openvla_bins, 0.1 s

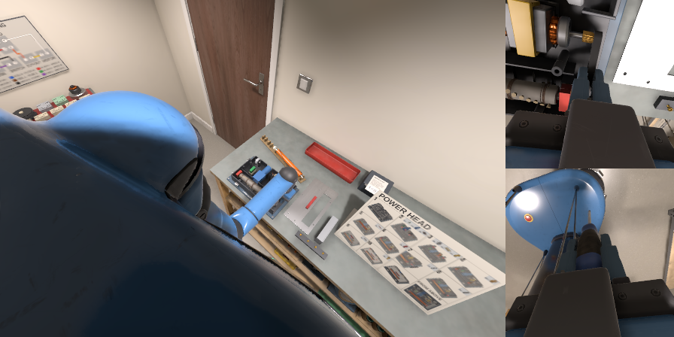R 234 639 691, 0 56 83, 66 63 -42, 30. L 143 154 918, 0 56 83, 72 57 -38, 8. Base. Head 44 56. Camera 1728, 0 -56 -83

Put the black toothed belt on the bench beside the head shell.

128 128 128 128 128 128 0 130 128 125 128 128 128 0 128 128 128 128 128
